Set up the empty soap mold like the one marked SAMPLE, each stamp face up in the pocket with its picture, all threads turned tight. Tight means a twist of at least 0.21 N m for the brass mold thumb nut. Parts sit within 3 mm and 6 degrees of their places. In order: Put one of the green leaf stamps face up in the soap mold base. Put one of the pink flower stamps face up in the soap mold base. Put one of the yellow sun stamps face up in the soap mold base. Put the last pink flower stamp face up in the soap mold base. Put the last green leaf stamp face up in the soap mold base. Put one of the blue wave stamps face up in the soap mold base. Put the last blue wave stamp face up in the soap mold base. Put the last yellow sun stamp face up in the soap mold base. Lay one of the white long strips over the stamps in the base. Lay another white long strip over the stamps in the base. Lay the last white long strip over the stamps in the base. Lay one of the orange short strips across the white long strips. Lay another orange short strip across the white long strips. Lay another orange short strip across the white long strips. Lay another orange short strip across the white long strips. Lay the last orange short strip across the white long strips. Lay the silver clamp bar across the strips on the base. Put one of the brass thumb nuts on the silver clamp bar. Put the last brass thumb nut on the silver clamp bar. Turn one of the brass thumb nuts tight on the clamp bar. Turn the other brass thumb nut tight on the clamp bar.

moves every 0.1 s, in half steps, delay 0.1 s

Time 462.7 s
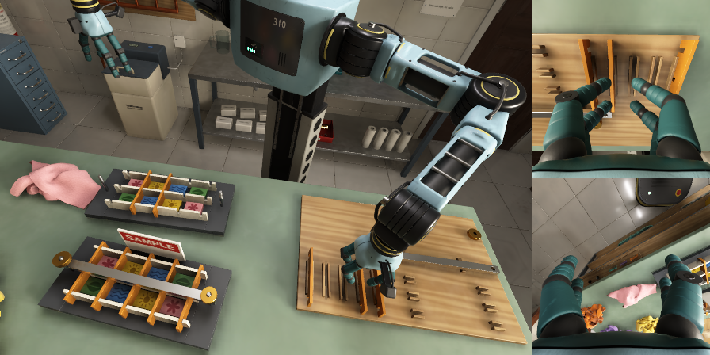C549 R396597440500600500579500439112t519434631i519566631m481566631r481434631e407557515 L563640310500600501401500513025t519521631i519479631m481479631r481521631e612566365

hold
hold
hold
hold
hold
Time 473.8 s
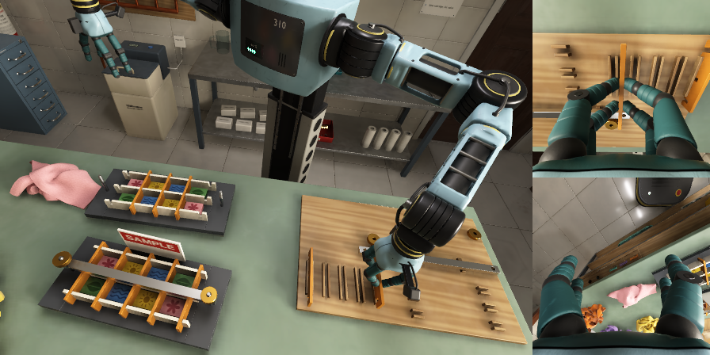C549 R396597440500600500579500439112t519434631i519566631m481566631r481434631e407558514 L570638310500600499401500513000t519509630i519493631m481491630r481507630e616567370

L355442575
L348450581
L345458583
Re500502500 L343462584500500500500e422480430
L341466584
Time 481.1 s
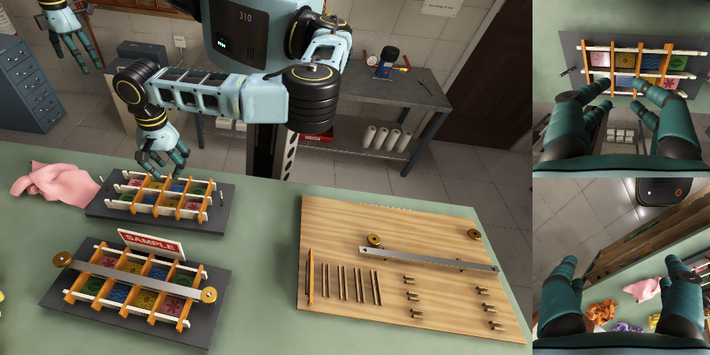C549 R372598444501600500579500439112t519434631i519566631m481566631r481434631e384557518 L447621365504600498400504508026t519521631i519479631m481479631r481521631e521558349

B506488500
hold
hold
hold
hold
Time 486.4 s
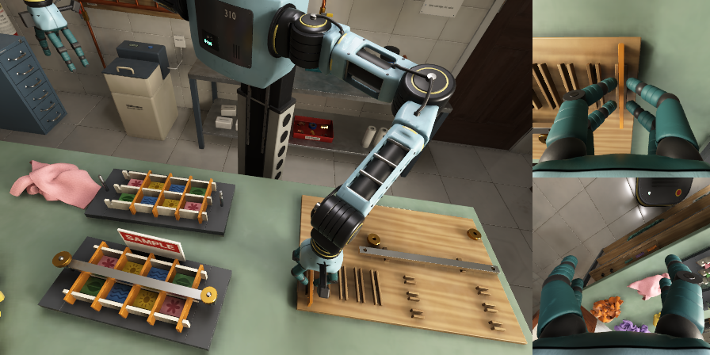C549 R366597444500600500580500439112t519434631i519566631m481566631r481434631e376557519 L537648313500600500401500514009t519513631i519488631m481487631r481514631e581566369

Lt500496500i500505500m500504500r500496500
L500496502t500496500i500505500m500504500r500496500
L500476502t500501500i500500499m500504500r500495500
L497452503i500500499m500504500r500501500
L482422510t500492497i500513494m500510495r500490495
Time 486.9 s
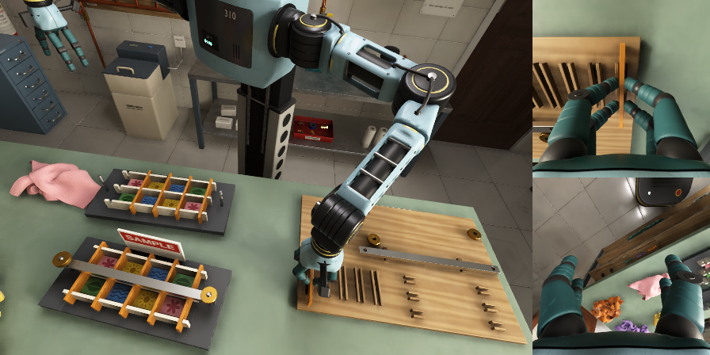C549 R366597444500600500580500439112t519434631i519566631m481566631r481434631e376557519 L537646313500600500401500514004t519511631i519490632m481491631r481510632e581565369

L457402520t500484493i500524488m500521488r500478488
L422400537t500479489i500531481m500529481r500469481
L391406550500498498500
L366420560m500527482r500471482
L355432567i500530481
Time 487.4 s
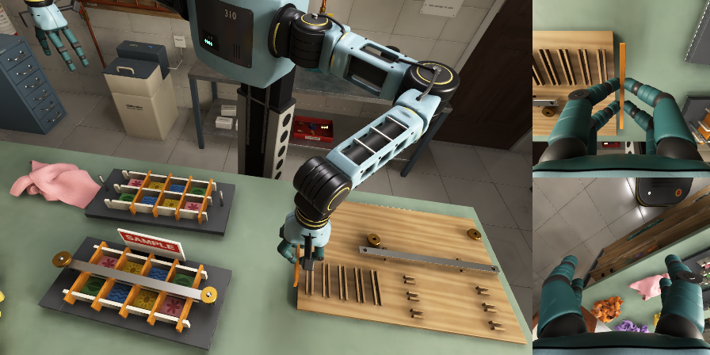C549 R366597445500600500580500439112t519434631i519566631m481566631r481434631e376557519 L524628318500600499401500513000t519509630i519493631m481493630r481509630e582564369

L348442570
Re500500498 L345450573e413488434
L343458574502500500500e398482433
L343466574e384484435
L343472574500500498500e369484440
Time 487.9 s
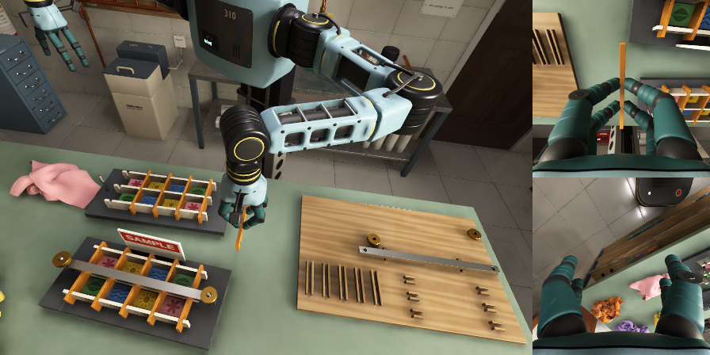C549 R366597445500600500580500439112t519434631i519566631m481566631r481434631e376557519 L494618332501600499401501513000t519509630i519493631m481493630r481509630e568562358

L341476574
L341482574
L341486574500498500500
L341494576
L341500576
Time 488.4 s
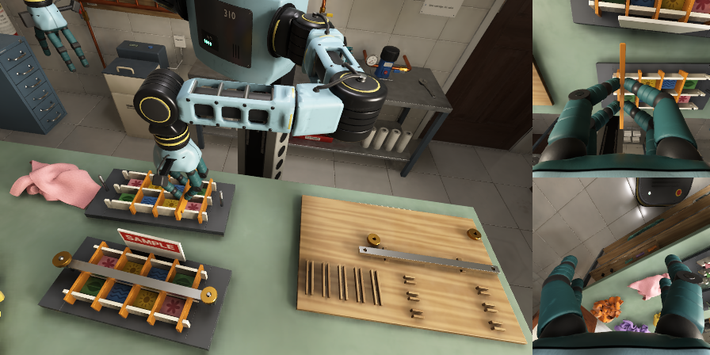C549 R365597445500600500579500439112t519434631i519566631m481566631r481434631e376557519 L462614346503600499401503513000t519509630i519493631m481493630r481509630e541560348

L339508577
L341518574
L343532574500500502500
L350546570
L370564561499500502500
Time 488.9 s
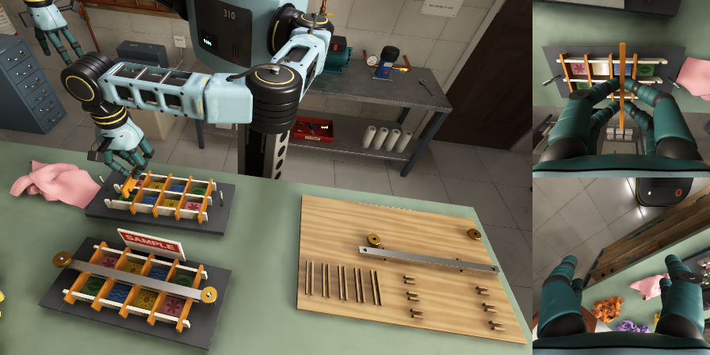C549 R365597445500600500579500439112t519434631i519566631m481566631r481434631e377557519 L431617360504600500401504512000t519509630i519493631m481493630r481509630e508561352

L396578549
L434582532
L463576519499500502500
L485552508
hold
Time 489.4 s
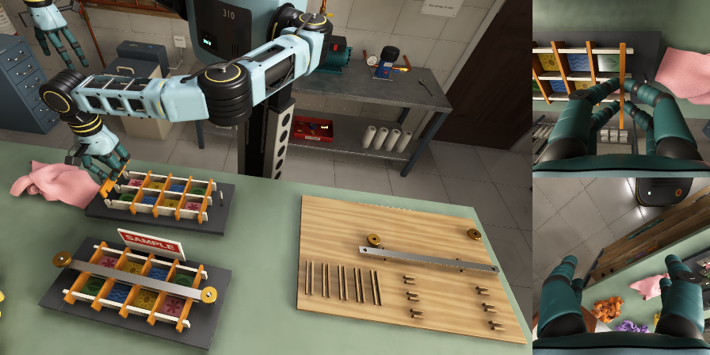C549 R365597445500600500580500439112t519434631i519566631m481566631r481434631e377557519 L413631368505600500401505512000t519509630i519493631m481493630r481509630e488568364

Li500530480m500527483
L504504499
hold
L504500499
hold
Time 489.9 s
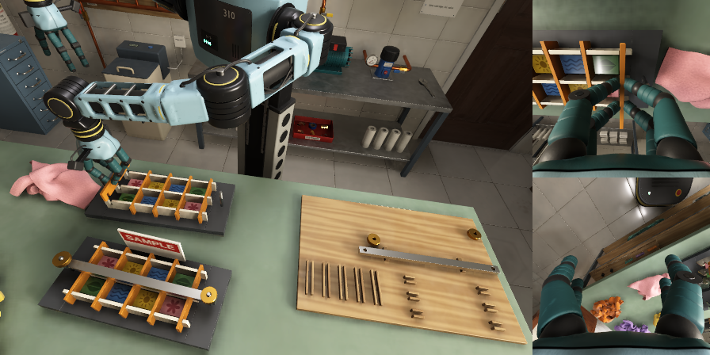C549 R365597445500600500579500439112t519434631i519566631m481566631r481434631e377557519 L413634368504600499401504512000t519509630i519493631m481493630r481509630e487569364

hold
L506498499
hold
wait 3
L504508499
L504518499499498502500
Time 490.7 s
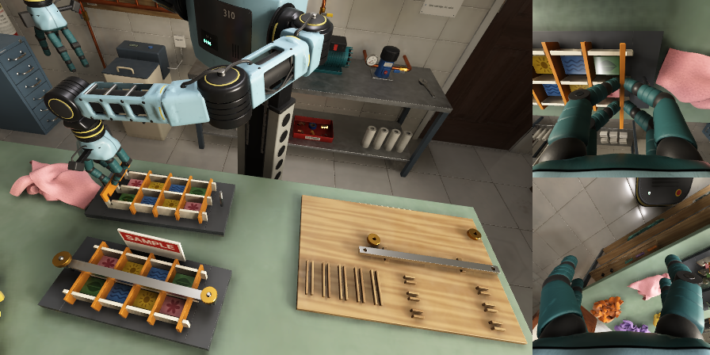C549 R365597445500600500580500439112t519434631i519566631m481566631r481434631e377557519 L413634368504600499401504512000t519509630i519493631m481493630r481509630e487569364

L504526499
L502528501
L502528501
L502528501
L504532501
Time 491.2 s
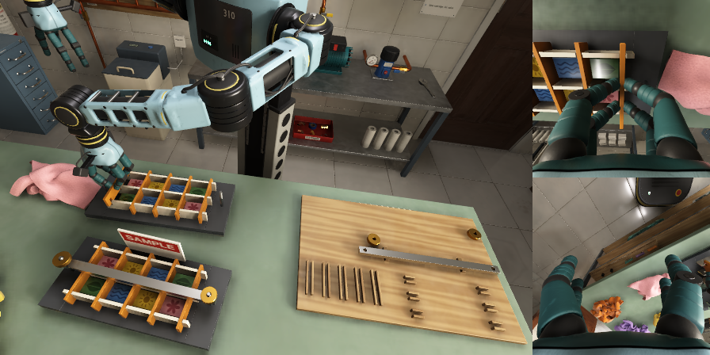C549 R365597445500600500580500439112t519434631i519566631m481566631r481434631e377557519 L413639368503600499401503511000t519509630i519493631m481493630r481509630e487572364

L504532501i500531479m500526483r500472483
L504524499
L502514500
hold
hold
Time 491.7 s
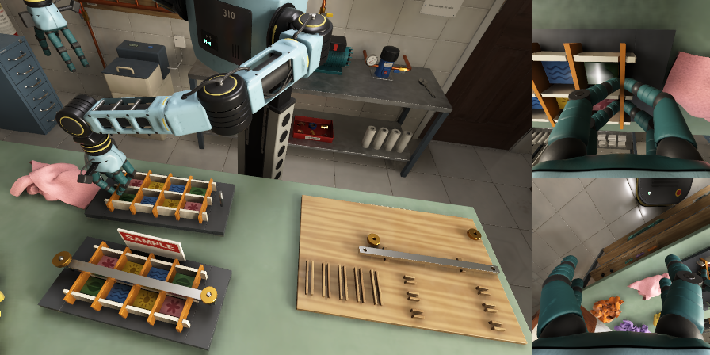C549 R365597445500600500580500439112t519434631i519566631m481566631r481434631e377557519 L413644368503600499401503511000t519509630i519493631m481493630r481509630e487574365

hold
L502500501500500500500t500485492i500524485m500520488r500478488
L502498501t500495498i500509496m500507497r500492497
L502496501t500501500i500499500m500499500r500501500
L504494501t500503500i500497500m500497500r500503500
L504484501t500505500i500495500m500496500r500505500
L506472501t500518500i500481500m500482500r500517500
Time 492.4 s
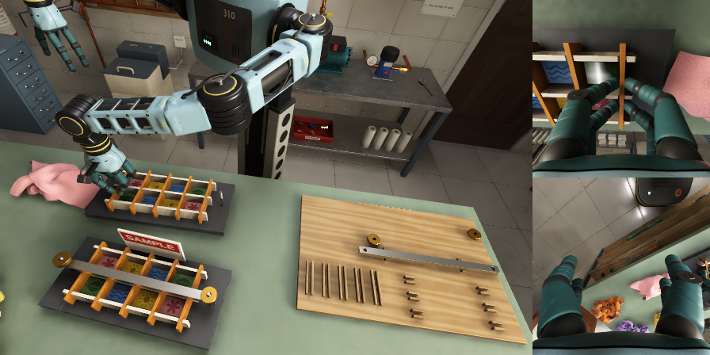C549 R365597445500600500580500439112t519434631i519566631m481566631r481434631e377557519 L413644368503600499401503511004t519511631i519491631m481491631r481511631e487574365

L512456499500498500500t500515500i500482500
L526444496500496500500t500510500i500487500r500512500
L561440488500488500500r500505500
L598446479500480500500m500498500e588462438
L639456470500472500500e625464428
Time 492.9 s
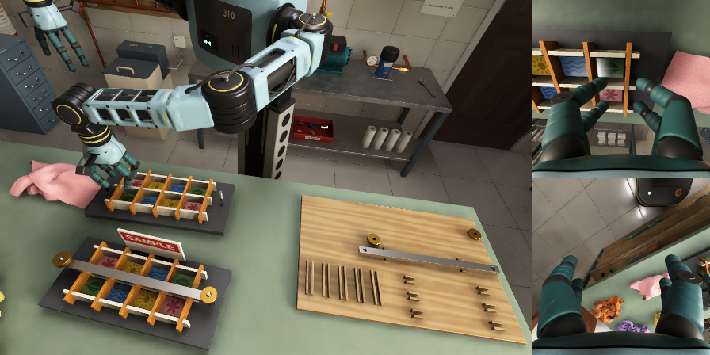C549 R365597445500600500580500439112t519434631i519566631m481566631r481434631e377557519 L416636367503600499400503509037t519527631i519473631m481474631r481527631e491570361

Re500498498 L666466465502468500500e652474432
L681476464502464500500e670480444
L687482465504462499500e681488464
L689488464501462498500
L689492464501462498500
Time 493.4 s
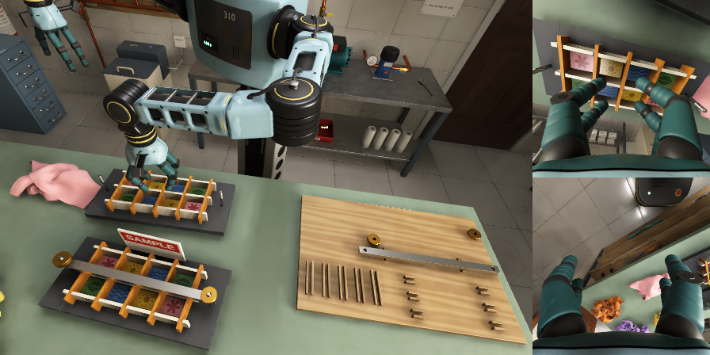C549 R365597445500600500580500439112t519434631i519566631m481566631r481434631e377558519 L446629360501600499401501488038t519527631i519473631m481473631r481527631e521565348

L689496464501462498500
L689498464501462498500
L689500464501462498500
L689502464501462498500
L689504464501462498500
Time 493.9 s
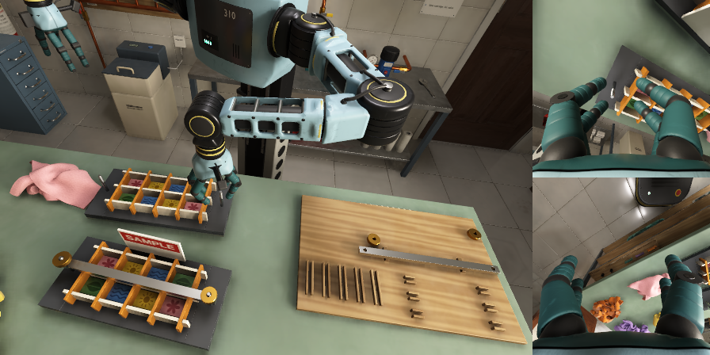C549 R365597445500600500580500439112t519434631i519566631m481566631r481434631e377557519 L483628353500600499407500463038t519527631i519473631m481473631r481527631e559564353

L689504464501462498500
L689506464501462498500
L687506465501462498500e606500637
Re497506497 L687508465500462498500e585502634
L689508464500462498500e565504631
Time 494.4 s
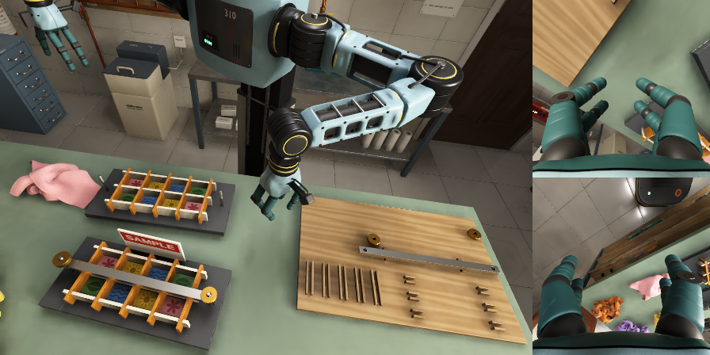C549 R366597445500600500580500439112t519434631i519566631m481566631r481434631e377557519 L519629345500600501420500440038t519527631i519473631m481473631r481527631e588563377

L689510464500462498500e550500616
L689512464500462498500e533500597
L689514464500462498500e523500579
L689514464500462498500e514502558
L689516464500462498500e510498543
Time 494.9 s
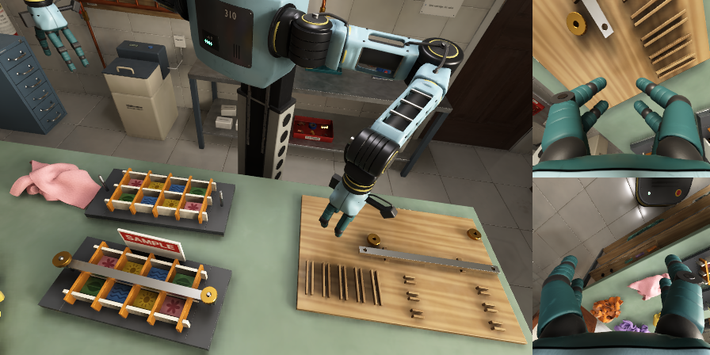C549 R366597445500600500580500439112t519434631i519566631m481566631r481434631e376557519 L555631337500600501437500422038t519527631i519473631m481473631r481527631e598564399

L689516464500462498500e504502526
L689518466498462499500e501504506
L689520464498462499500e497508488
L687524467497462497500e494510466
L685526465497462497500e488510447
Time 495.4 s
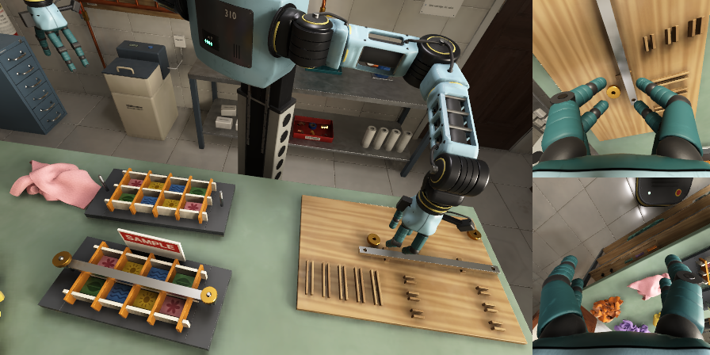C549 R366597445500600500580500439112t519434631i519566631m481566631r481434631e376557519 L592634329499600501460500409038t519527631i519473631m481473631r481527631e599565404

L673528468497464497500e482512430
L655530470497468497500e473512418
L624532477499474496500e466516416
L593528484499482494500
L559518490497488495500
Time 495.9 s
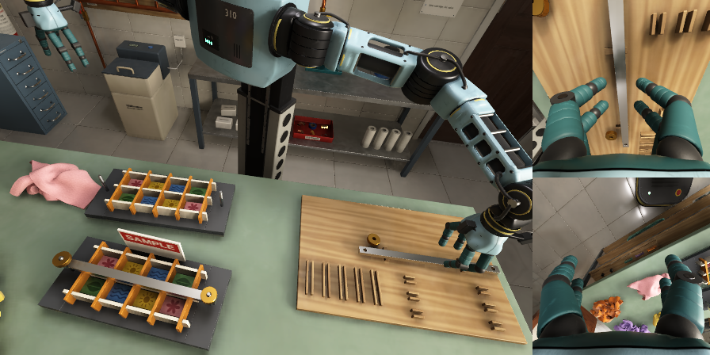C549 R366597444500600500580500439112t519434631i519566631m481566631r481434631e376557519 L624641323497600501482500402038t519527631i519473631m481473631r481527631e595567390

L534506494497494495500
L516500498
hold
hold
hold
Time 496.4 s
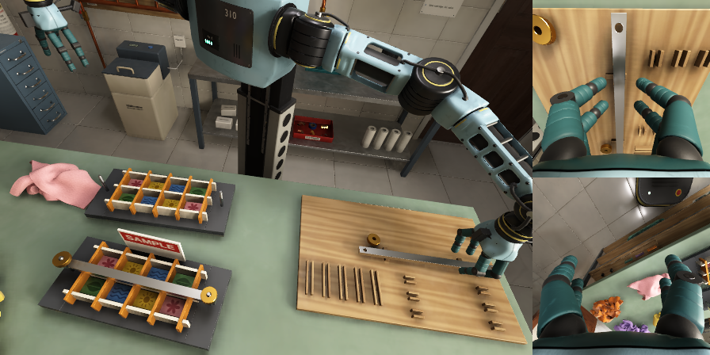C549 R366597444500600500580500439112t519434631i519566631m481566631r481434631e376557519 L631643321499600500487500401038t519527631i519473631m481473631r481527631e592569383

L457510510t500496500i500505500m500504500r500495500
L414518518
L390522522t500496500i500506500m500504500r500495500
L394520523500500498500t500496500i500506500m500504500r500495500e523492554
L426522515t500496500i500505500m500504500r500495500e511502530
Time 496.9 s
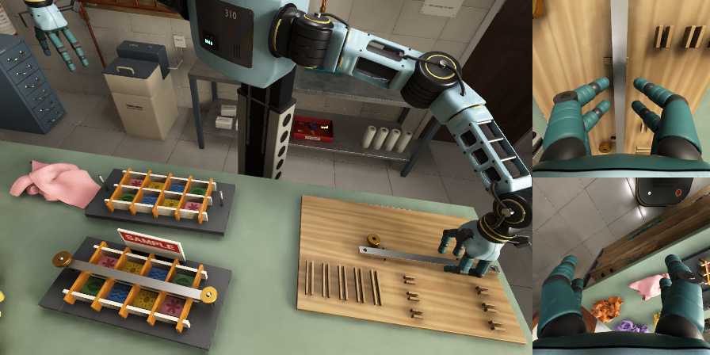C549 R366597444500600500580500439112t519434631i519566631m481566631r481434631e376557519 L622646323501600500487500401029t519523631i519477631m481477631r481523631e595568391

L459522510t500496500i500506500m500504500r500495500
L482516504t500496500i500506500m500504500r500495500
Lt500496500i500506500m500504500r500495500
L499502502t500496500i500506500m500504500r500495500
Lt500496501i500500499m500504501r500500499
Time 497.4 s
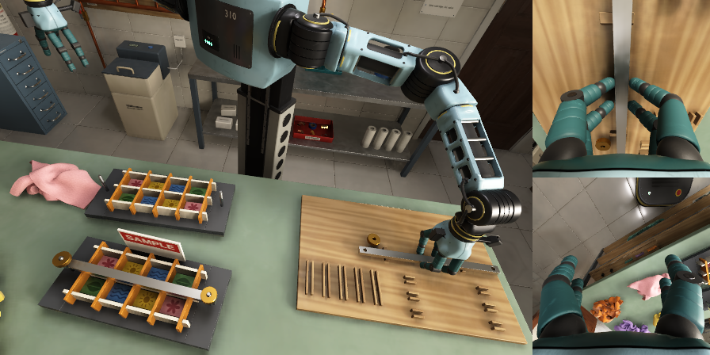C549 R366597444500600500580500439112t519434631i519566631m481566631r481434631e376557518 L613650324501600500487500401016t519517631i519485632m481482631r481517631e597568394

Lt500501500i500500499m500504500r500500499
Lm500502500
Lt500490496i500517494m500513495r500484495
L500496502t500480491i500530485m500526486r500471486
L500476502t500474487i500538476m500535477r500463477
L495452503t500476487
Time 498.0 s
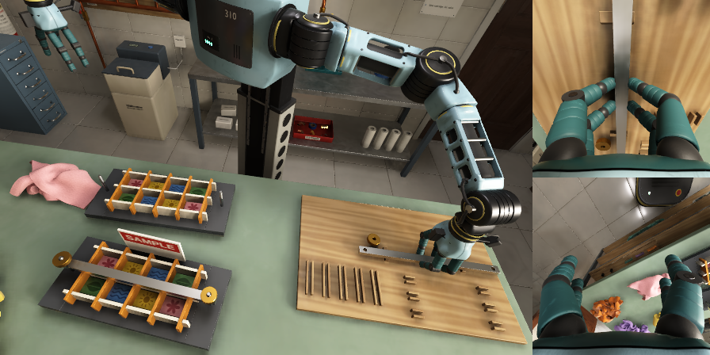C549 R366597444500600500580500439112t519434631i519566631m481566631r481434631e376557519 L613650324501600500487500401012t519515631i519486631m481486631r481515631e596568394

L465436510r500465478
L429432521t500477488
L387438528e512482544
L358446535e510488543
L341456539500500502500e507492531
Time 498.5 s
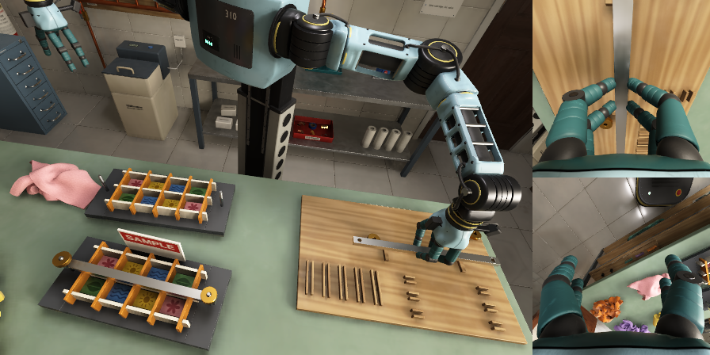C549 R366597444500600500580500439112t519434631i519566631m481566631r481434631e376557518 L604640326501600500487500401011t519514630i519487631m481486631r481514630e598565400

L333464541e504492518
L331470543e500496500
L330472544e496498484
L330474544e493502469
L328476544e489502451
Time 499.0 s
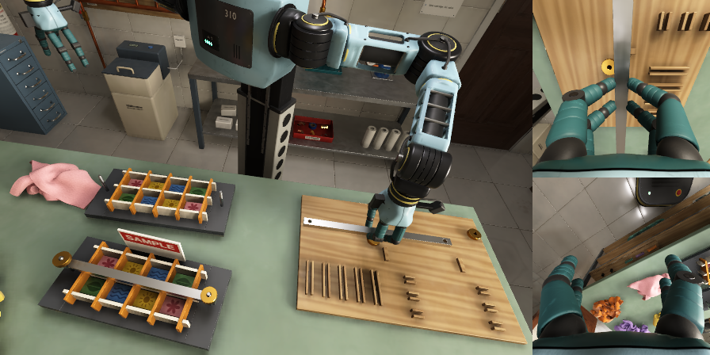C549 R366597444500600500580500439112t519434631i519566631m481566631r481434631e376557518 L572633334502600499487500401011t519514630i519487631m481486631r481514630e599563404

L328478544e483504434
L328480544e472506416
L329482542502500501500
L329482542
L329482542
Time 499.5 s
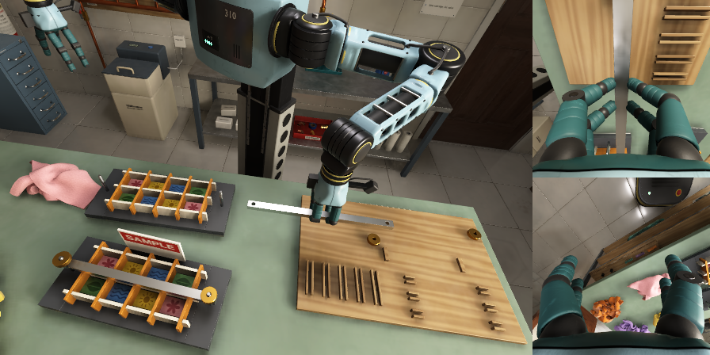C549 R366597444500600500580500439112t519434631i519566631m481566631r481434631e376557519 L538629342502600500487500401011t519514630i519487631m481486631r481514630e595564391

L328484544
L328486546
L328486546501498504500
L328488544e360498385
L328490544e344494397
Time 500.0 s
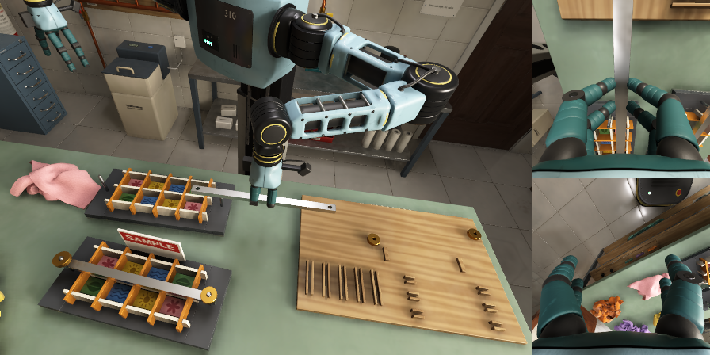C549 R366597444500600500580500439112t519434631i519566631m481566631r481434631e376557519 L505626350502600500487501401011t519514630i519487631m481486631r481514630e578564366

L328492544500500502500
L328494544
L328496544
L330500544
L342506543
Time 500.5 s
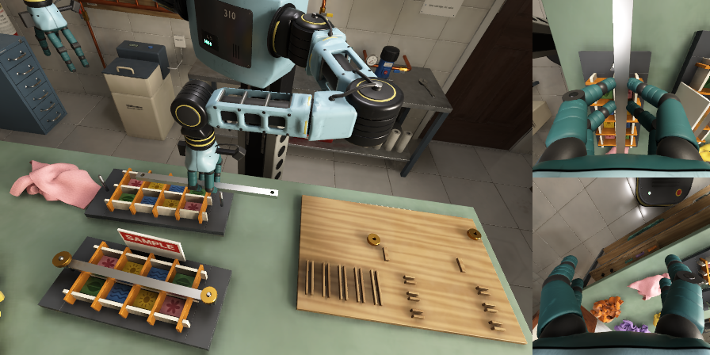C549 R365597445500600500579500439112t519434631i519566631m481566631r481434631e376557519 L471625358502600501488501401011t519514630i519487631m481486631r481514630e546563349

L357512539e353506504
L392522531e385506510
L425530522
L460524511
hold
